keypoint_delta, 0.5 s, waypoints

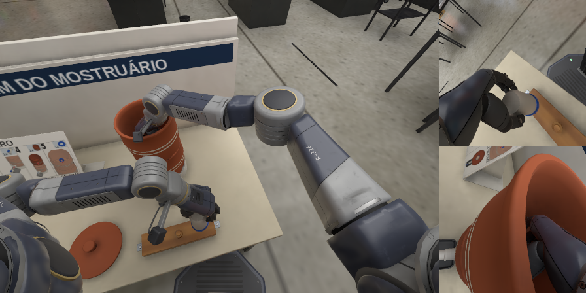R -235 539 406, 15 99 2, -93 13 34, 23, tips 17 20 107, 17 73 108, 6 45 62, -10 43 56, -22 42 50. L -63 560 151, -17 99 0, -99 -17 0, 46, tips 15 -16 124, 24 -77 125, 6 -77 125, -10 -43 56, -22 -42 51. Base. Head 0 54. Camera 739, 0 81 58, 100 0 0

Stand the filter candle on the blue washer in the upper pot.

R503501499504499499495500502t500498500i499502500m500500500r500500500l501499501 L500500500514501501486497500t503478496i499512498m500511497r500500500l501501501 B500500500
